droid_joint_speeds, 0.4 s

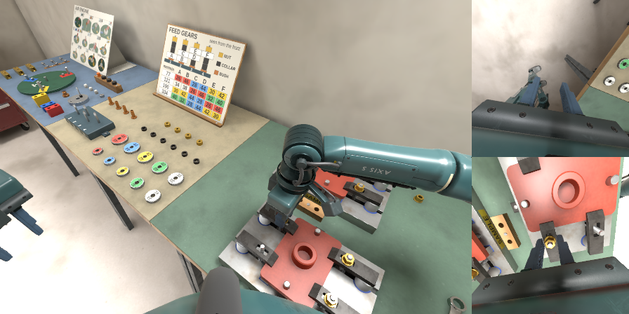R joints 68 39 -82 113 -108 91 25, 392 -130 948, 0 0 -100, -74 67 0, 26. L joints 78 88 -80 129 -92 88 -80, 319 355 1032, 0 0 -100, 86 -52 1, 41. Torso joints 475. Base. Camera 112 -4 1407, 72 -4 -69, -5 -100 0

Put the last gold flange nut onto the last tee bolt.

[0.03, 0.02, 0.02, 0.03, 0.03, 0.03, -0.01, 0.72, 0.00, 0.00, 0.00, 0.00, 0.00, 0.00, 0.00, 0.63, 0.000, 0.000, 0.000, 0.000]
